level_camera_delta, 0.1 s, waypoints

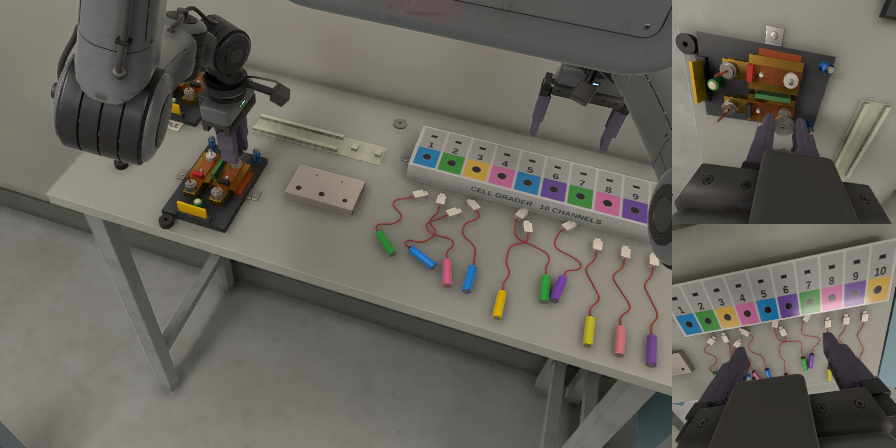R 373 634 718, 0 100 0, 94 0 -33, 94. L -158 745 784, 0 100 0, 36 0 93, 26. Base. Camera 819, 2 77 64, 100 -2 0

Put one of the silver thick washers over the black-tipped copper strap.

R500501500 L498502500500498501496 B500501500
